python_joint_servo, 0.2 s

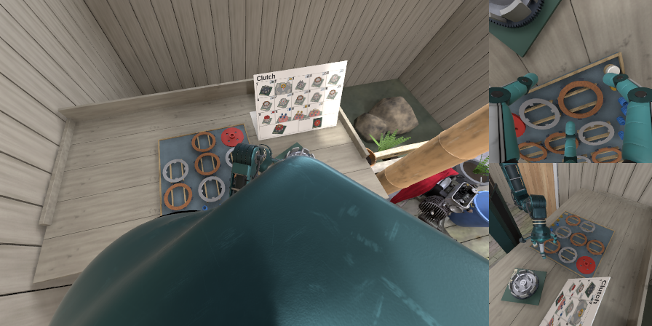R joints 61 4 120 -20 -89 -155, 216 -332 87, -1 -1 -100, 5 100 -1, 116, tips 0 -66 152, 57 33 152, -57 33 152. Torso joints 721. Base. Head -53 63. Camera 68 -51 776, 28 -36 -89, -79 -61 0
arm.servo_j([1.070, 0.074, 2.097, -0.351, -1.548, -2.703])
arm.gripper.move(0.116)
arm.move_thumb(0.000, -0.066, 0.152)
arm.move_index(0.057, 0.033, 0.152)
arm.move_middle(-0.057, 0.033, 0.152)
torso.move(0.721)
base.move(0.000, 0.000, 0.000)
head.move(-0.918, 1.097)

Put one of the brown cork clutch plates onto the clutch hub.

arm.servo_j([0.956, -0.007, 2.139, -0.357, -1.521, -2.665])
arm.move_index(0.058, 0.033, 0.152)
arm.move_middle(-0.058, 0.033, 0.152)
base.move(0.000, 0.000, -0.001)
head.move(-0.916, 1.097)
